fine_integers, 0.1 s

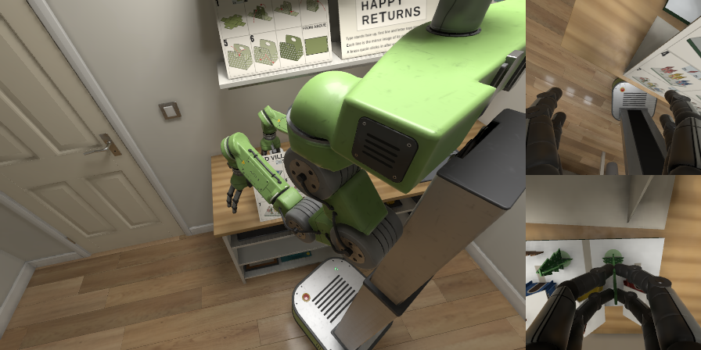R 587 -34 122, 1 2 -100, 39 92 3, 0, tips 18 -5 147, 18 8 147, -18 4 146, -18 -6 146. L 405 220 218, 0 0 -100, 0 -100 0, 126, tips 18 74 147, 18 -74 147, -18 -74 147, -18 74 147. Base. Camera -120 458 932, 59 -36 -73, -60 -79 -10
58670,-3378,12202,6274,30749,396,0,1844,-494,14659,1842,767,14683,-1842,431,14597,-1842,-617,14551,40458,22020,21849,-31411,8,12,12610,1842,7399,14658,1842,-7407,14654,-1842,-7407,14654,-1842,7406,14654,0,0,0

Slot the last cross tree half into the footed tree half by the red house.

58684,-3308,11219,6283,30751,434,22,1844,912,13898,1842,-1393,13597,-1842,-1448,13616,-1842,1110,13623,40466,22045,21837,-31412,8,16,12610,1842,7401,14657,1842,-7410,14653,-1842,-7410,14652,-1842,7409,14653,-8,-7,-1
